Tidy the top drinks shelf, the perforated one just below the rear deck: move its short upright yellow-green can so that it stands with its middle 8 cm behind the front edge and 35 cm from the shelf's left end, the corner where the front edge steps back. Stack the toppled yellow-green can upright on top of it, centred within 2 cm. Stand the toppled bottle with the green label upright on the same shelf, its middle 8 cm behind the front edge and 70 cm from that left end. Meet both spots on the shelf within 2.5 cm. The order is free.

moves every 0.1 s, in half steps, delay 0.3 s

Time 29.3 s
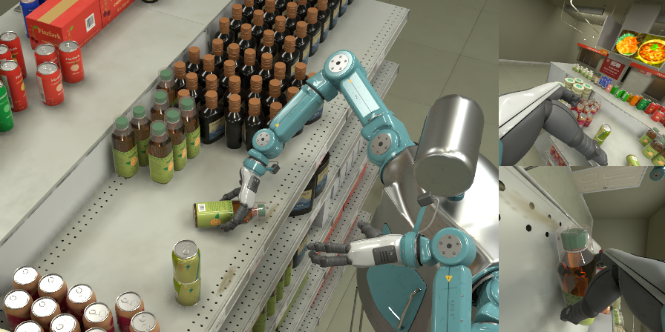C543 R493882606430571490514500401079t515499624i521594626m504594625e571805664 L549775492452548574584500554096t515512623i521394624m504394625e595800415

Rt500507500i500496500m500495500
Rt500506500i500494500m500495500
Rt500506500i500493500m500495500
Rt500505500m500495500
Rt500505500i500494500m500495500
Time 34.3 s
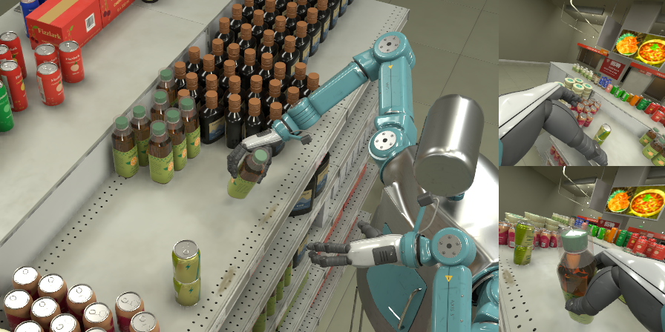C543 R508856617474582449404472503050t515514625i521579625m505580626e603791665 L549775492452548574584500554096t515512623i521394624m504394625e595800415

R510510507477524481500
R510520507479524484500
R510534507482522487500
R508542506488514490500
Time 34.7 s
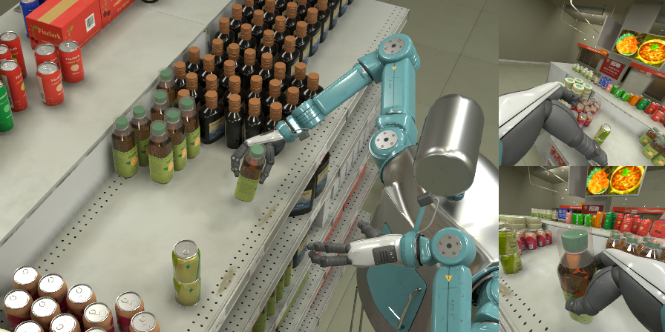C543 R509857619475577441404485522050t515514624i521579625m505580626e605792665 L549775492452548574584500554096t515512623i521394624m504394625e595800415

R504540502495506494500
R500528500
R500512500
hold
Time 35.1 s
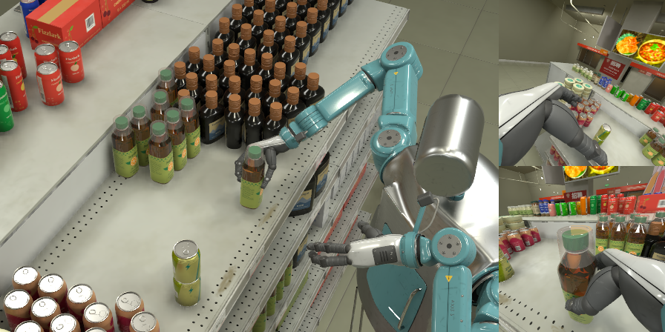C543 R511865620473571435408500538050t515514624i521579625m504580626e608802666 L549775492453548574584500554096t515512623i521394624m504394625e595800415

hold
hold
R500502500t502521496i499487498m500493498
Rt499500500i500500501m500500501
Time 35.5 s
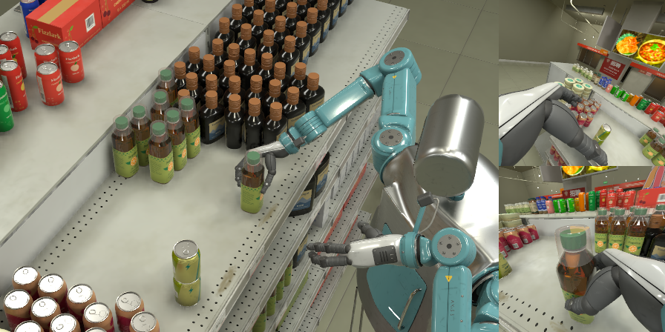C543 R511867620473571435408500538050t516514625i521579625m505580626e608803666 L549775492452548574584500554096t515512623i521394624m504394625e595800415

Rt500499500i500501500m500501500
Rt500499500i500501500m500502500
Ri500501500m500502500
Rt500500499i500502500m500502500
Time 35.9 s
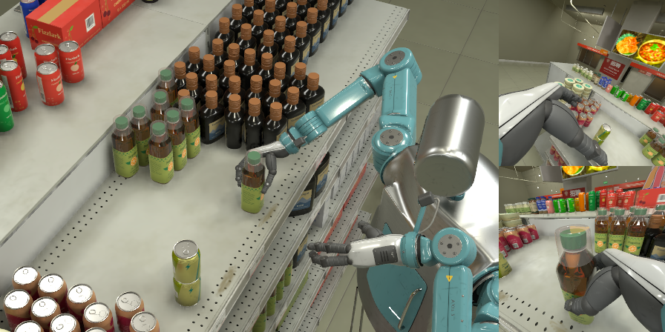C543 R511867620473571435408500538054t516511625i521581626m505581626e608803666 L550775492452548574584500554096t515512623i521394624m504394625e595800415

Rt500493500i500508500m500507500
Rt499488499i500515499m500512499
Rt499488500m500511500
Rt500495500i500505500m500506500
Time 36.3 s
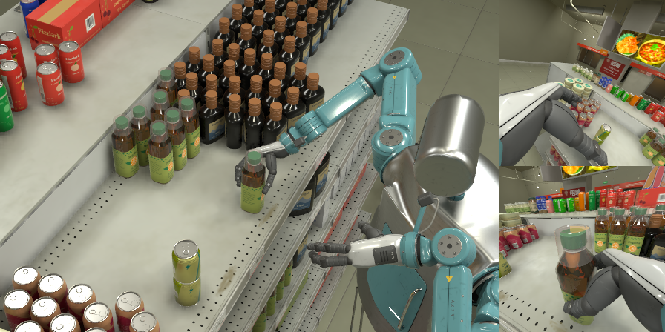C543 R511868620473571435408500538058t516510624i521583626m505583626e608803666 L549775492452548574584500554096t515512623i521394624m504394625e595800415

Ri500499500m500501499
Rm500499499
R505494512t500501500
R513484532
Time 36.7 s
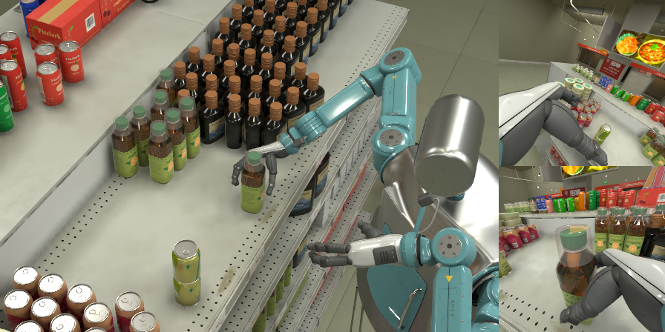C543 R511868620473571435408500538082t515498624i521596625m504595626e608804666 L549775492452548574584500554096t515512623i521394624m504394625e595800415

R521472552
R527460568
R526442560e494386462
R515426540e497398456
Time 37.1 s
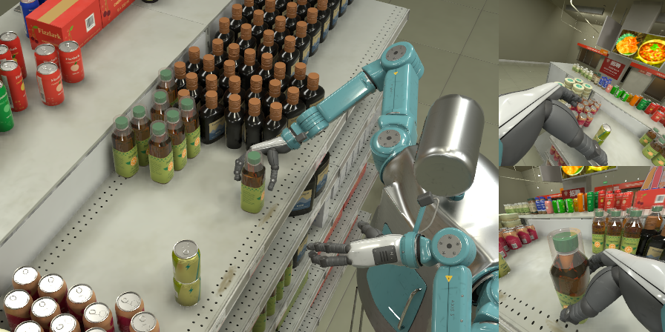C543 R514864626473571435408500538080t515499624i521594625m504594625e608793665 L549775492452548574584500554096t515512623i521394624m504394625e595800415

R508438520e497426462
R504468507e497464479
Re499492496
hold
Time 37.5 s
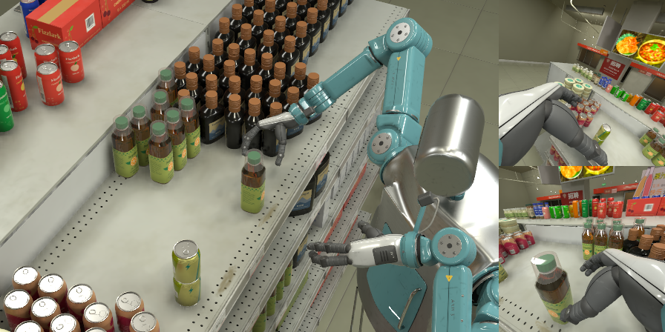C543 R518851635473571435408500538080t515499624i521594625m504594625e607772656 L549775492452548574584500554096t515512623i521394624m504394625e595800415

hold
hold
hold
hold
